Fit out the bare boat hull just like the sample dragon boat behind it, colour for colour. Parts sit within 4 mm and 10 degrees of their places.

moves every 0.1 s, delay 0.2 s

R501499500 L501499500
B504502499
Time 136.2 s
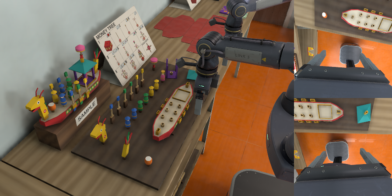C541 R590676530500600500535500594110e665598540 L549671449500600500535500594110e611598403

B513506496
B526512491
R498501499 B539517487
L498501499 B549522484
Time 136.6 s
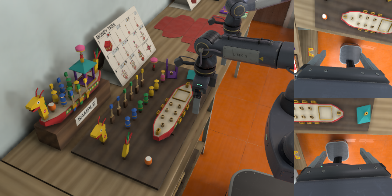C541 R587675530500600500536500593110e663598540 L545671450500600500536500593110e608598403

B554524483
B555525482
B555525482
B551523483
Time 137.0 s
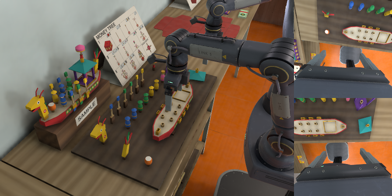C541 R567676533500600500540500592110e646598539 L522671455500600500540500592110e585598405

B542518487
B532514490
B518508494
hold
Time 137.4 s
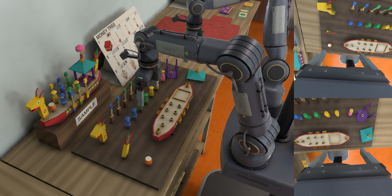C541 R548676537500600500544500590110e627598539 L500671460500600500544500590110e559598408

hold
hold
hold
hold
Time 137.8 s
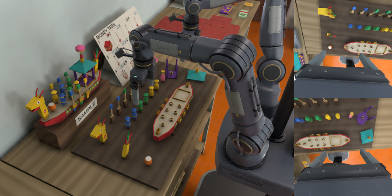C541 R547676537500600500545500589110e623598539 L497671461500600500545500589110e554598409

hold
hold
R497503508500500500484 L502505496
R492508518500500500460 L502512492500500500477
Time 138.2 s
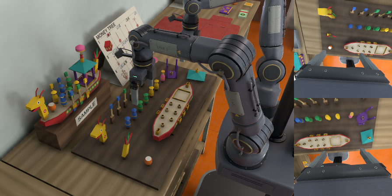C541 R546676537500600500545500589110e622598539 L497671461500600500545500589110e554598409

R488514527500500500460 L502523486
R485519532500500500460 L504533480500500500460
R483522535 L505543475500500500460
R483522535500500501460 L505547473500500500460
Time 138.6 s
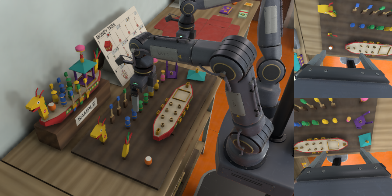C541 R543680546501600500545500589108e619599541 L497678457500600500545500589110e554598408

R484522534501500501460 L506548472
R485522534501500501460 L506549471
R487517528500500500465 L506549472500500501460
R490511521 L505548473500500501460
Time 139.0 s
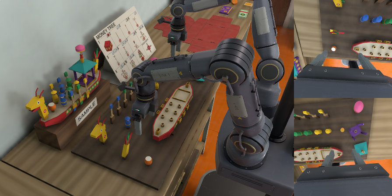C541 R535690561500600500545500589050e609604546 L499699446501600500545500589093e553599405

R495506511 L505544474500500500466
R499501504501500501500 L505539477500500500500
R501499500 L504529482
L503518489
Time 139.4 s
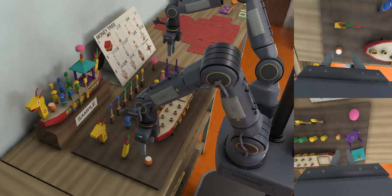C541 R532695568501600499545500589022e603609550 L501718435500600500545500589052e547602406

L502508495
hold
hold
hold
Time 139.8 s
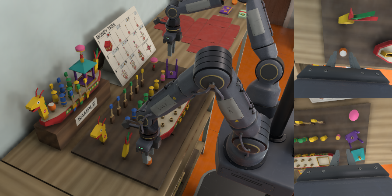C541 R532694568500600500545500589022e603608550 L502725431500600500545500589037e542604406

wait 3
R502499499
L501498500
hold
R501499500 L501499500
hold
L501501500
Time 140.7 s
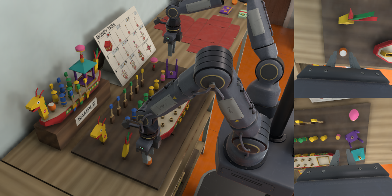C541 R532694568500600500545500589022e603608550 L502725431500600500545500589037e543604406

L501509500
L501517500
L501517500
L501512500
L501505499
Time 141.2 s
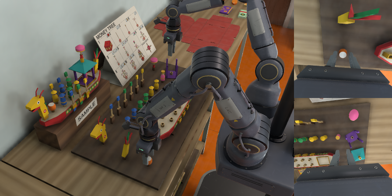C541 R532694568500600500545500589022e603608550 L502729431500600500545500589037e540606408

hold
hold
L501499500500500500490
hold
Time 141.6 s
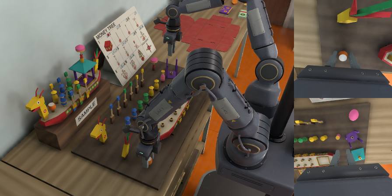C541 R532694568500600500545500589022e603608550 L502732431500600500545500589037e537607409

hold
hold
L500498500
L500489500
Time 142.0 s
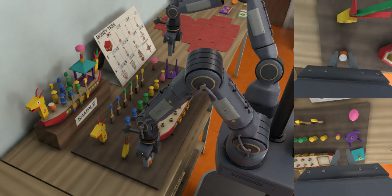C541 R532694568500600500545500589022e603608550 L502732431500600500545500589029e537607409

L501477501
L504463509
R501499500 L508456519
L512461532
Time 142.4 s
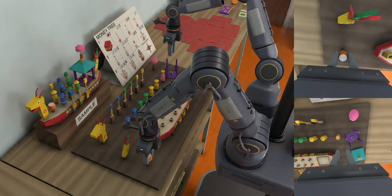C541 R532694568500600500545500589022e603608550 L502726431500600500545500589029e541605407

L516475541
L517489544
L517499544
L517505545501500500500
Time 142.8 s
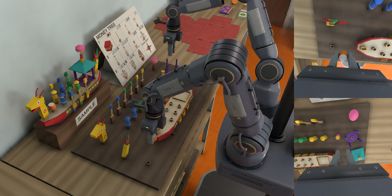C541 R532694568500600500545500589022e603608550 L507712446500600500545500589029e550600407

L516507544
L516508541
L514508536
L509506523
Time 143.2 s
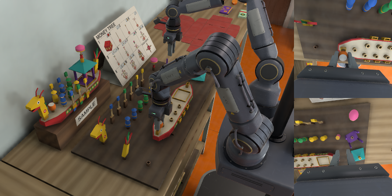C541 R532694568500600500545500589022e603608550 L514714464500600500545500589029e547601417

L505504511
hold
hold
hold
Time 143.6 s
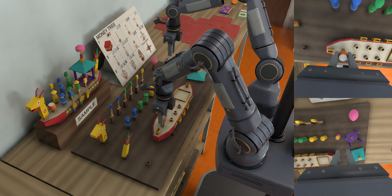C541 R532694568500600500545500589022e603608550 L517717473500600500545500589029e545602425

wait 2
L501501500
L501502500
L501503499
L501503499
L501504499
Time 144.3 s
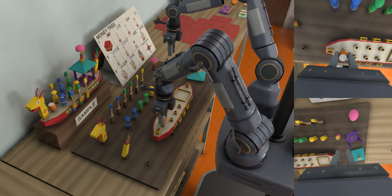C541 R532694568500600500545500589022e603608550 L517717473500600500545500589029e544603425

L501504499
L501503499
L501503499
L501504499
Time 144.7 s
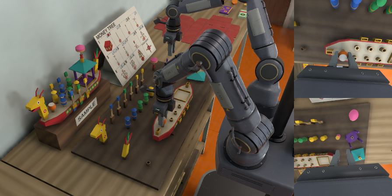C541 R532694568500600500545500589022e603608550 L517719473500600500545500589029e544603426

L501504500
L500502500
L500500499
hold
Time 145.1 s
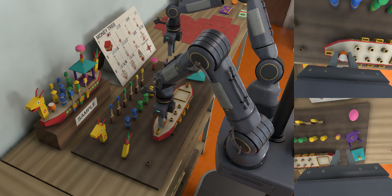C541 R532694568500600500545500589022e603608550 L517721473500600500545500589029e543604427

L501500499
hold
L501499500500500500509
hold
hold
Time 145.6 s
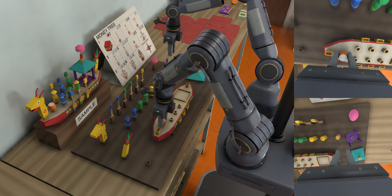C541 R532694568500600500545500589022e603608550 L517721473500600500545500589029e543604427

hold
L499492500
L496479500
L486469504500500500496
